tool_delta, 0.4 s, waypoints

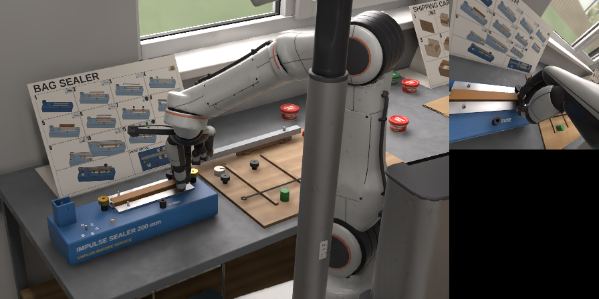R -95 788 1343, 0 100 7, -4 -7 100, 14, tips 21 50 176, 34 86 177, 9 84 178, -14 57 91, -30 56 83. Base. Camera 887, 0 47 88, 100 -1 0

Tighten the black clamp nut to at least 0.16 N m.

R502500500500497543487t503526491i497487496m499485494r500500494l501501495 B500500500
